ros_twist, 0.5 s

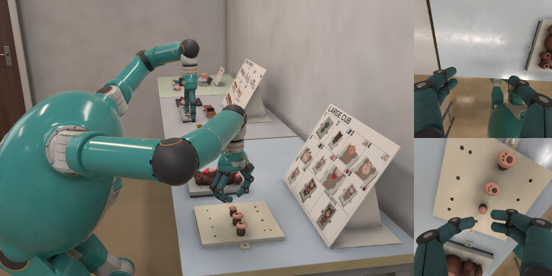R 489 -178 67, 0 0 -100, -85 -53 0, 24, tips 0 -21 129, 12 20 130, -12 20 130. L 385 293 194, 0 0 -100, 9 -100 0, 94, tips 0 56 146, 12 -55 147, -12 -55 147. Base. Camera 371 -1196 596, 4 95 -32, 100 -5 -2

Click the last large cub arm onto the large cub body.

right_twist: {linear: {x: 0.002, y: -0.003, z: -0.035}, angular: {x: 0.00, y: 0.00, z: 0.01}}
right_gripper: {position: 0.025}
right_thumb: {thumb_x: 0.000, thumb_y: 0.000, thumb_z: 0.000}
right_index: {index_x: 0.000, index_y: 0.000, index_z: 0.000}
right_middle: {middle_x: 0.000, middle_y: 0.000, middle_z: 0.000}
left_twist: {linear: {x: 0.000, y: 0.000, z: 0.000}, angular: {x: 0.00, y: 0.00, z: 0.00}}
left_gripper: {position: 0.094}
left_thumb: {thumb_x: 0.000, thumb_y: 0.000, thumb_z: 0.000}
left_index: {index_x: 0.000, index_y: 0.000, index_z: 0.000}
left_middle: {middle_x: 0.000, middle_y: 0.000, middle_z: 0.000}
cmd_vel: {linear: {x: 0.000, y: 0.000}, angular: {z: 0.000}}
